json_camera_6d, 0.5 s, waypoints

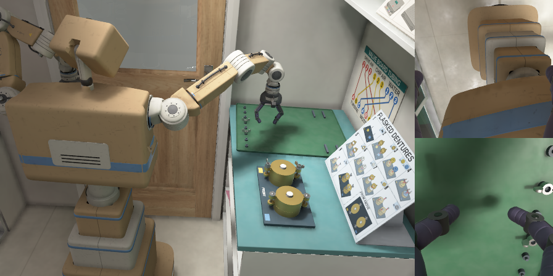R 268 -78 1564, -4 82 57, -100 -8 3, 51, tips 0 -34 146, 0 34 147. L -516 -103 1376, -4 82 57, 100 7 -3, 126, tips 0 75 146, 0 -74 147. Base. Camera 895, 4 -82 -57
{"right": {"position": [0.268, -0.078, 1.564], "rotation": [-0.069, 0.566, -0.822, -0.997, -0.075, 0.032], "gripper": 0.051, "thumb": [0.000, -0.034, 0.146], "index": [0.000, 0.034, 0.147]}, "left": {"position": [-0.516, -0.103, 1.376], "rotation": [0.067, -0.567, 0.821, 0.997, 0.075, -0.030], "gripper": 0.126, "thumb": [0.000, 0.075, 0.146], "index": [0.000, -0.074, 0.147]}, "base": [0.000, 0.000, 0.000]}

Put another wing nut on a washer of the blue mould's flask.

{"right": {"position": [0.270, -0.077, 1.562], "rotation": [-0.069, 0.568, -0.820, -0.997, -0.077, 0.031], "gripper": 0.051, "thumb": [0.000, -0.033, 0.146], "index": [0.000, 0.033, 0.146]}, "left": {"position": [-0.514, -0.102, 1.375], "rotation": [0.067, -0.567, 0.821, 0.997, 0.074, -0.030], "gripper": 0.126, "thumb": [0.000, 0.075, 0.146], "index": [0.000, -0.074, 0.147]}, "base": [0.017, 0.018, -0.002]}
